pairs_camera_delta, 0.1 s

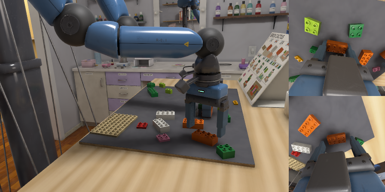R 166 84 612, 5 95 30, 71 17 -68, 82. L 226 49 797, 5 95 29, -37 29 -88, 62. Base. Camera 321, -5 -95 -29

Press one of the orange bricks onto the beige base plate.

R: position x=+0 y=+0 z=+0 | L: position x=-6 y=-16 z=-6 rotation rx=+0.0 ry=+0.0 rz=+0.1 grip=-10 | base forward=+0 left=+0 turn_left=+0.0
